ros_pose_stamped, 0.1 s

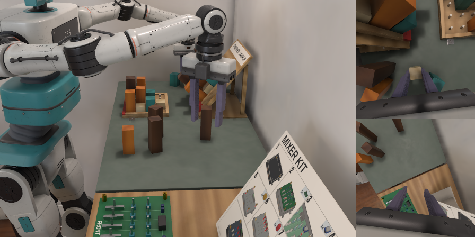R 607 -234 229, 0 0 -100, 93 -36 0, 58. L 462 606 43, 3 -11 -99, -97 -25 0, 37. Camera 663 -1208 675, -12 90 -42, 99 14 1
right_pose: {position: {x: 0.6066, y: -0.2340, z: 0.2291}, orientation: {x: -0.826, y: -0.564, z: 0.000, w: 0.001}}
right_gripper: {position: 0.0581}
left_pose: {position: {x: 0.4624, y: 0.6064, z: 0.0433}, orientation: {x: 0.790, y: -0.610, z: 0.047, w: 0.035}}
left_gripper: {position: 0.0370}

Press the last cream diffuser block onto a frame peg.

right_pose: {position: {x: 0.6065, y: -0.2340, z: 0.2292}, orientation: {x: -0.826, y: -0.564, z: 0.000, w: 0.000}}
left_pose: {position: {x: 0.4440, y: 0.5827, z: 0.0597}, orientation: {x: 0.846, y: -0.530, z: 0.054, w: 0.032}}
left_gripper: {position: 0.0271}
